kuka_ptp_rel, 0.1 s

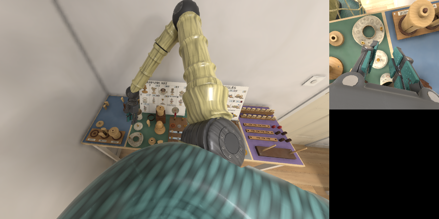R joints 120 46 21 119 -58 -27 -62, 573 -249 133, -8 38 -92, 100 8 -5, 36. Torso joints 808. Base. Camera 97 -59 849, 38 -47 -79, -78 -63 0

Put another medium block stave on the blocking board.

PTP_REL {A1 -1.00, A2 3.48, A3 1.09, A4 -0.79, A5 1.28, A6 -4.44, A7 -8.64}
